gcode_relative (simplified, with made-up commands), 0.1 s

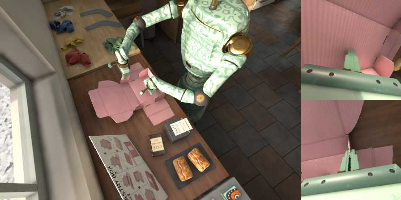R 600 -175 81, 14 -1 -99, -2 -100 1, 3. L 492 -30 16, 6 -45 -89, -3 -89 45, 0. Base. Camera 762 554 950, -23 -45 -86, -87 50 -4

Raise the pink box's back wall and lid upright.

T1 G91 G1 X-12.5 Y0.2 Z-1.9 A0.0 B-1.8 C0.0 S3.3
T2 G91 G1 X0.0 Y0.0 Z0.0 A0.0 B0.0 C0.0 S0.5
